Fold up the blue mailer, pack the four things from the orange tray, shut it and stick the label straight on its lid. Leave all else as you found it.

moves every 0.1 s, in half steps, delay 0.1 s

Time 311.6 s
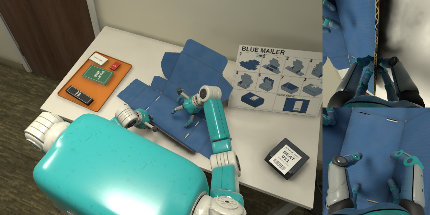C555 R524766431452585521584537540081t500454623i547500623m500548623r431500621e559732348 L487769419533582546522541411001t500507621i507500622m500493622r492500622e418763362

Rr521500502
Rr514500501
Rr507500500
L499498496
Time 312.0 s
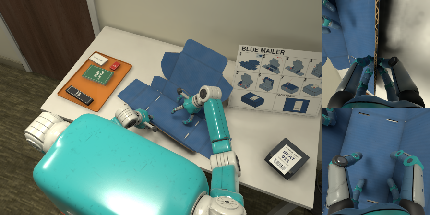C555 R524766431452585522584537540080t500454623i547500623m500547623r452500623e560733348 L487769419533582546522541411001t500507621i507500622m500493622r492500622e417763362

Rr502500500
hold
hold
R499496496500492500500 L502496487499492498500t500475479i464499462r538499461
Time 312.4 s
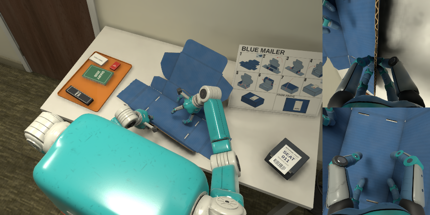C555 R524766431452585522584537540080t500454623i547500623m500547623r453500623e560733348 L487769419533582546522541411001t500507621i507500622m500493622r492500622e417763362

R496496495500484500500 L504496473499484498500
R496496493500480500500 L506496467500480500500
R495498491500480500500 L507498468500480500500
R494498494500482500500 L507500468500480500500e515498476
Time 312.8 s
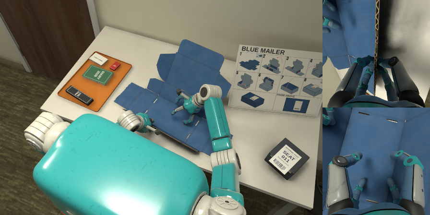C555 R523766429449585514577537552080t500454623i547500623m500547623r453500623e560730350 L489769412526582551535541416001t500507621i507500622m500493622r492500622e421763356

R494498494500482500500 L509498468500480500500
R493496492500480500500 L509498470499482498500
R495496491500482500500 L510498472499482498500
R496498495500490500500 L505498482
